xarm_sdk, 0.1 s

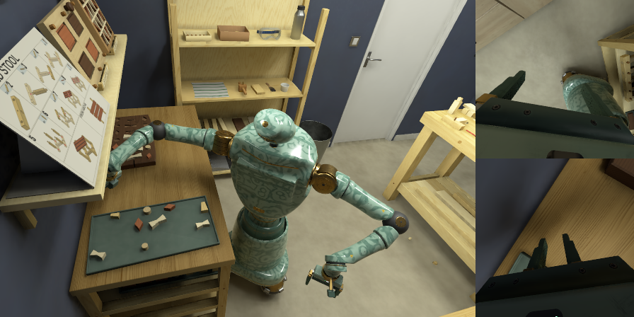R 497 -619 939, -2 -40 -92, -100 5 0, 31. L 348 383 701, 0 0 -100, 0 -100 0, 110. Base. Camera 1039 207 1869, -71 -28 -64, -43 90 8
right.set_servo_cartesian([497.2, -619.0, 939.2, -179.9, -23.4, -92.7])
right.set_gripper_position(239)
left.set_servo_cartesian([347.9, 382.7, 701.4, -180.0, 0.0, 0.1])
left.set_gripper_position(850)
base.move(0.0, 0.0, 0.0)

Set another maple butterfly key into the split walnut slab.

right.set_servo_cartesian([538.9, -586.6, 939.5, -180.0, -25.0, -90.2])
left.set_servo_cartesian([347.8, 382.8, 701.1, -180.0, 0.0, 0.1])
